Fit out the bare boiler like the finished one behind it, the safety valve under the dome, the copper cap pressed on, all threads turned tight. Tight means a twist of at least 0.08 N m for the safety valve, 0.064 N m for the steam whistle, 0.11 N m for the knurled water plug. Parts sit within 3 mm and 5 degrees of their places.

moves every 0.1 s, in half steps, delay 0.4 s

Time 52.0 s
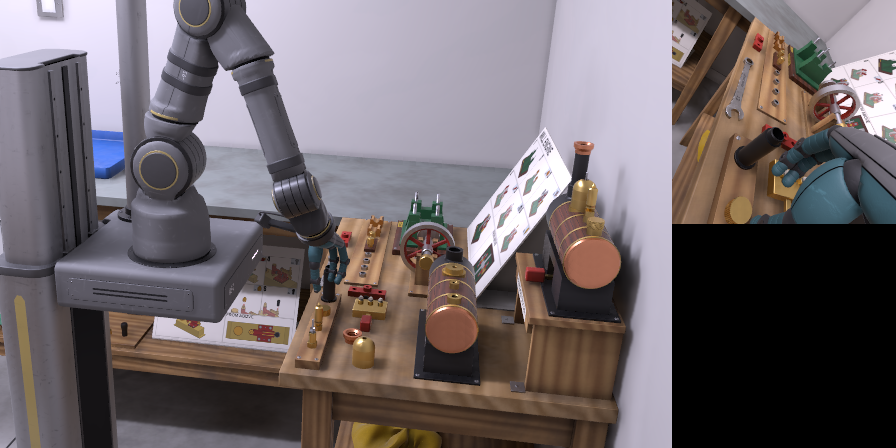C520 R501638557500600500558500581037t513514605i520564606m505563605e453524551

R500536498e542522498
R500522500
R500508500
hold
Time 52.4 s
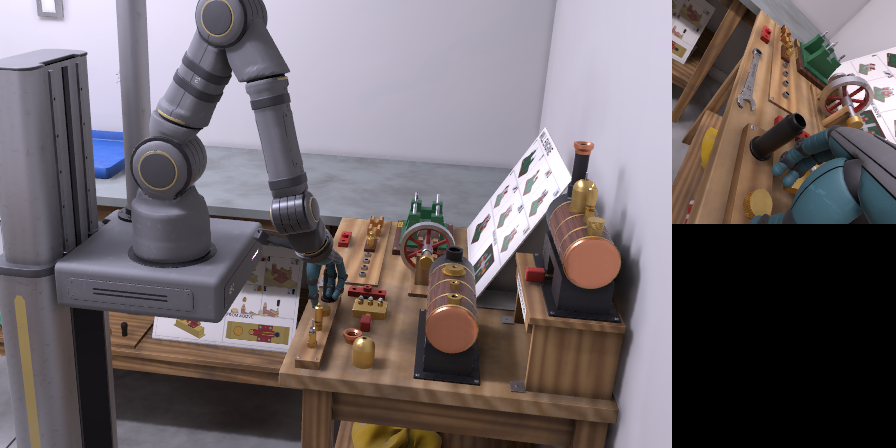C520 R500647557500600500558500581037t513514605i520564606m505563605e461527550

hold
hold
R502498498
hold
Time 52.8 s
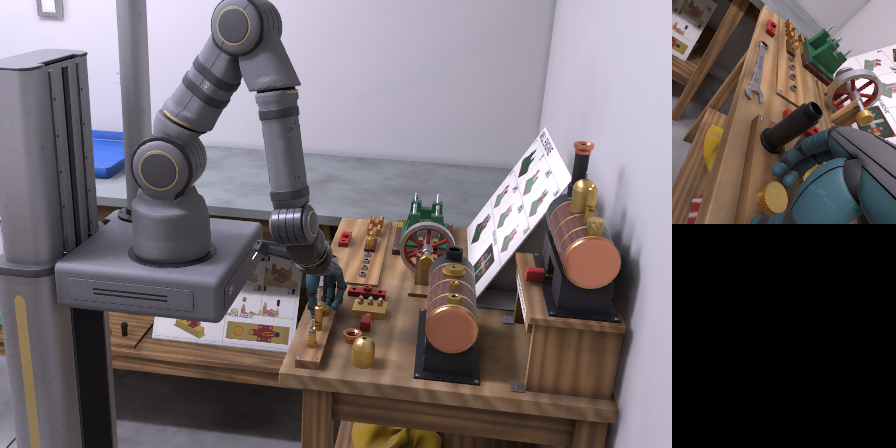C520 R500651557500600500558500581037t513514605i520564606m505563605e467530550

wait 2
Rt500503500i500496500m500497500
Rt500505500i500494500m500495500
Rt500506500i500494500m500495500
Rt500506500i500494500m500495500
Rt500505500i500494500m500495500
Rt500506500i500494500m500495500
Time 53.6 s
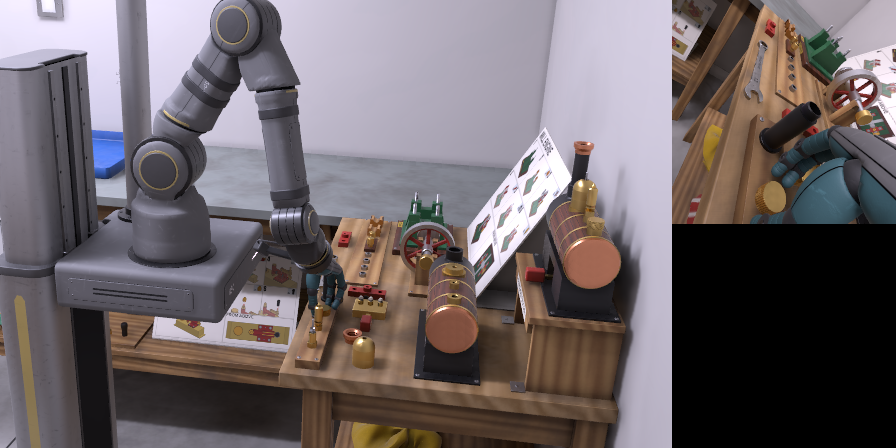C520 R500651557500600500558500581034t513516605i520562606m505562605e467530550

Rt500506500i500493500m500495500
Rt500502499i500497499m500499499
Rt500507498i499496498m500498499
Rt501510497i499496498m500497498
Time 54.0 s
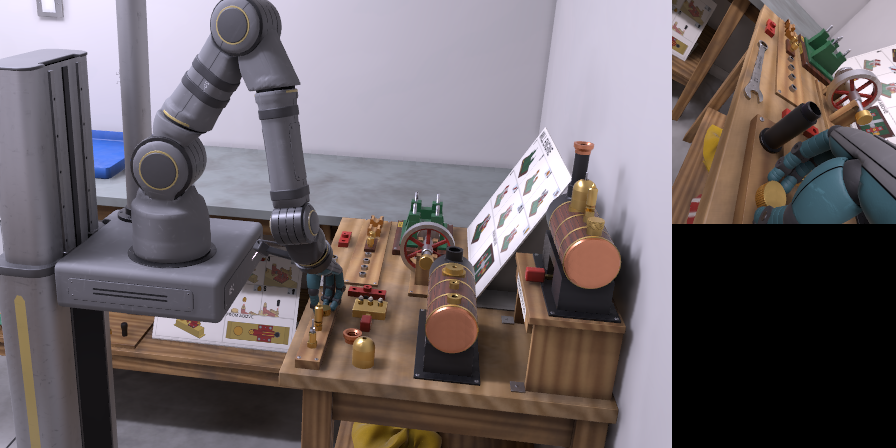C520 R500651557500600500558500581021t513522605i520554606m505555605e467530550

Rm500497499
hold
Rt501508498
hold
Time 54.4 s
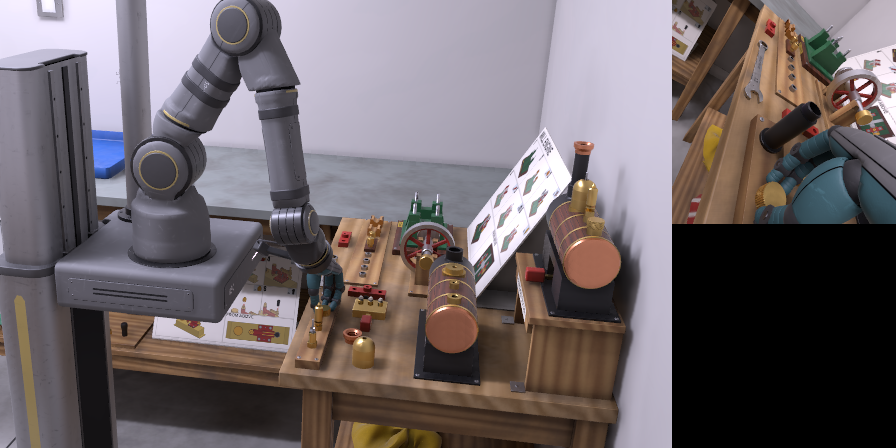C520 R500651557500600500558500581019t512522605i520553606m505554605e467530550

hold
R504478498
R511456491500498500500
R537438472500490498500
R568436447500484498500
R596432426500478500500
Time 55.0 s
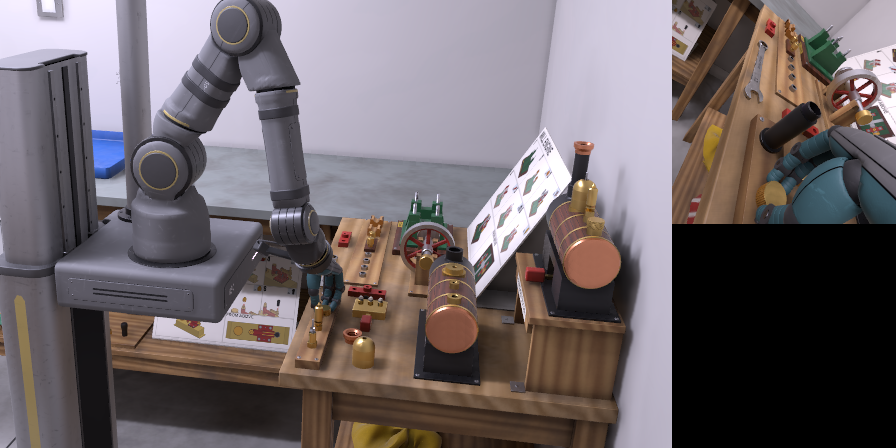C520 R500651557500600500558500581018t513523605i520553606m505554605e467530550

R610428413500474502500
R616426408500472502500
R619426406500472500500
R621424406498472500500
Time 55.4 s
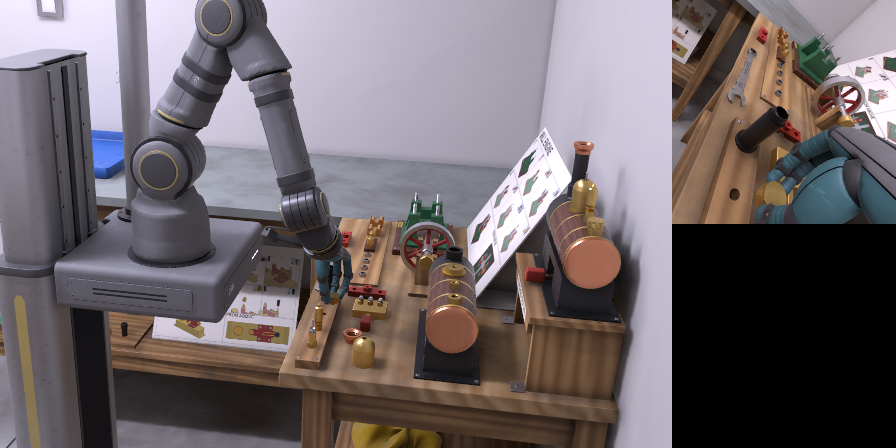C520 R506642553501600500555499584018t513523605i520553606m505554605e461527550

R618424408498472498500
R612428413498474498500e573578458
R599440424500478498500
R570474447500484498500
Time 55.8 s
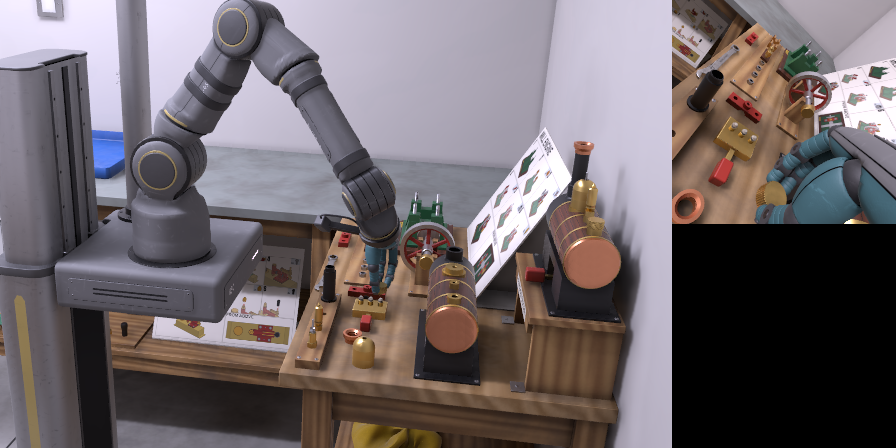C520 R526629537499600500540500592018t513523605i520553606m505554605e470532547

R541506470500490498500
R517518488
hold
hold
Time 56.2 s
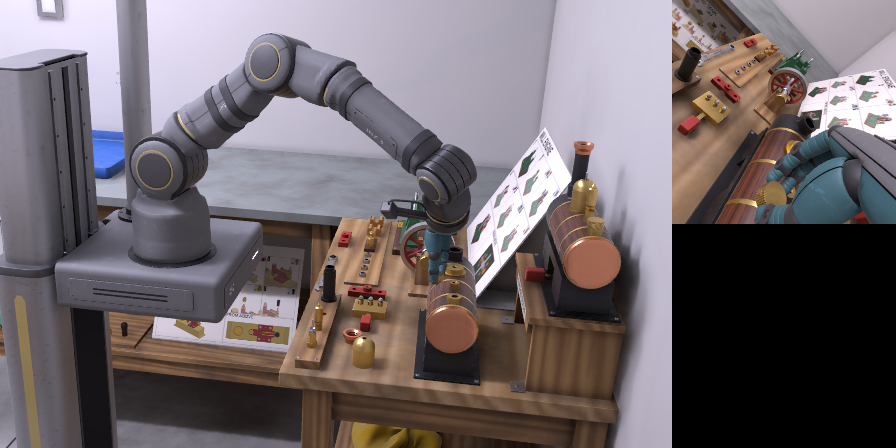C520 R545616521499600500525501597018t513523605i520553606m505554605e482545539

hold
hold
R500500500
hold
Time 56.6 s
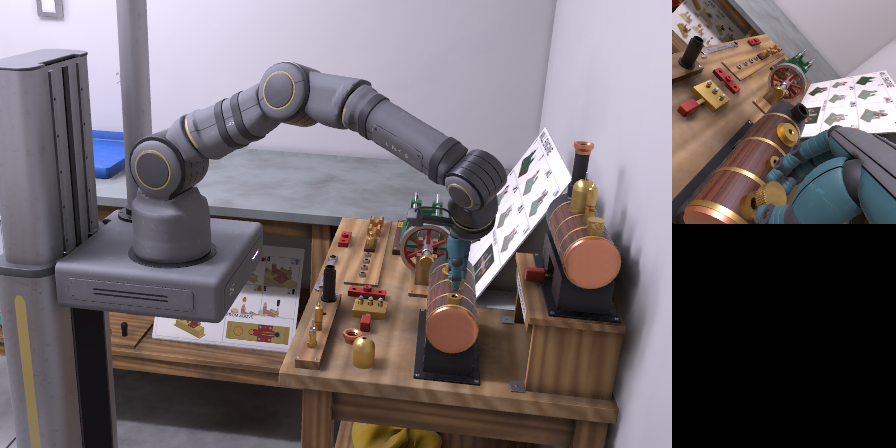C520 R551617517499600500520500598018t513523605i520553606m505554605e487553535

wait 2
R498504500500500502500
R498510500
R498512500
R500510500
R500508500
R500508500
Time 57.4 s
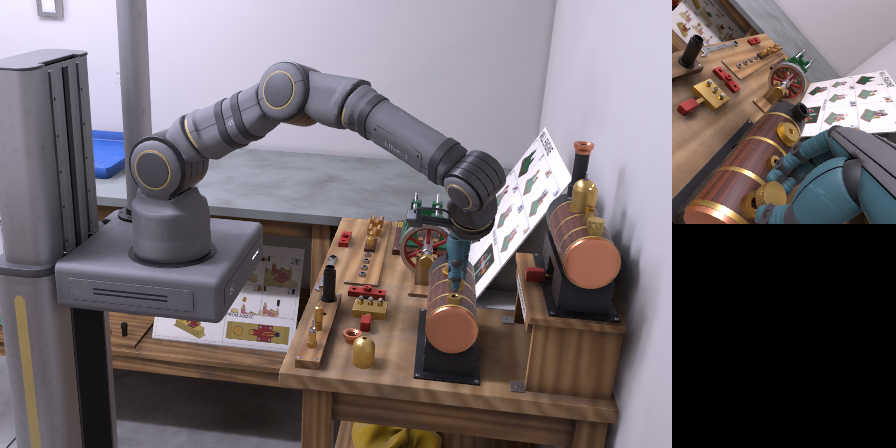C520 R550618518499600500520501598018t513523605i520553606m505554605e486553535

hold
R500502500
Rt502508498i499495499
hold
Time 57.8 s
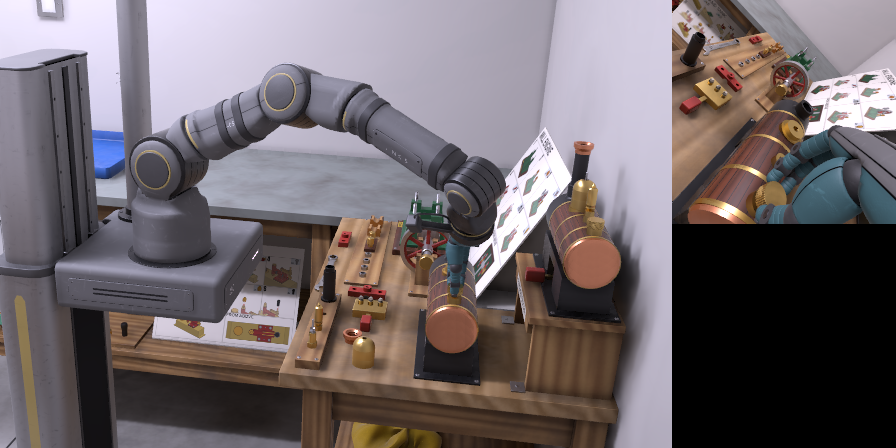C520 R550620518499600500520501598018t513523605i520553606m505554605e487554535

hold
R500502500500550502500t502513497i499494498m500495498
R502502500500600502500t503517495i498492497m500494497
R502500500500638500500e440404558
R500500500500644500500t502517495
R500500498500646500500
R500502498500646500500
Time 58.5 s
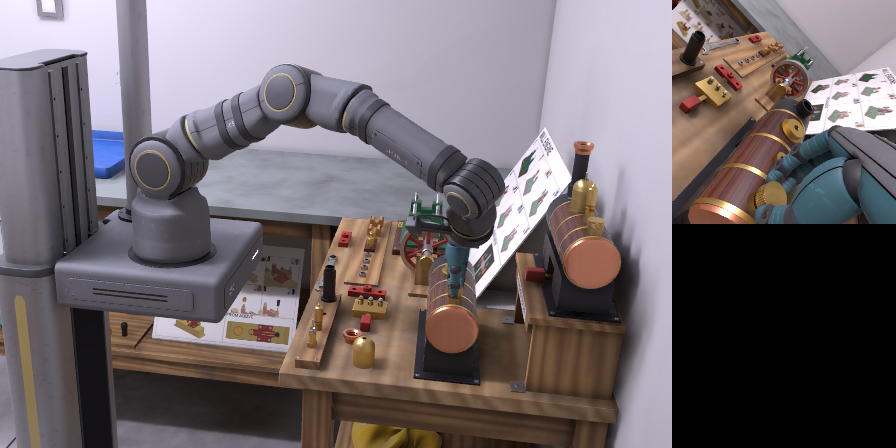C520 R550620518499600500525501597018t513523605i520552606m505553605e486552536

R500502498500638500500
R498504500500630500500e482486593
R498506498500624502500
R500506498498622502500
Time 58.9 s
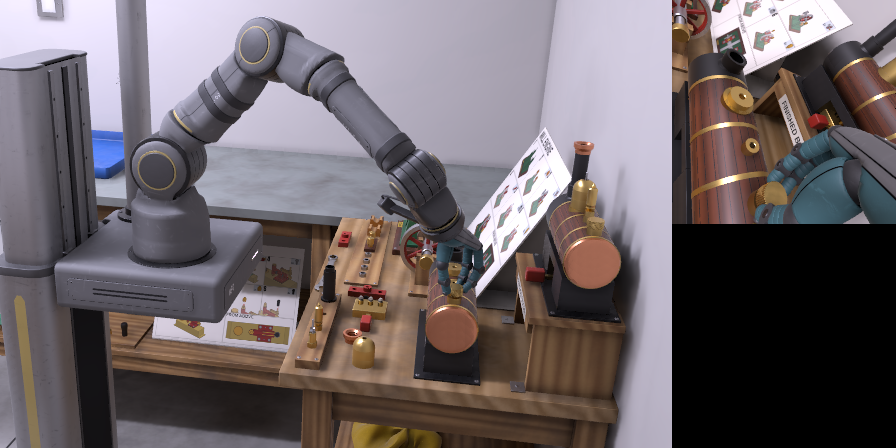C520 R551620518498600501590501544017t513523605i520552605m506553604e475537546

R500502498498622502500t502514496i499489497m499493498
R502500498496630502500
R502498498496638502500
R502500500496646502500
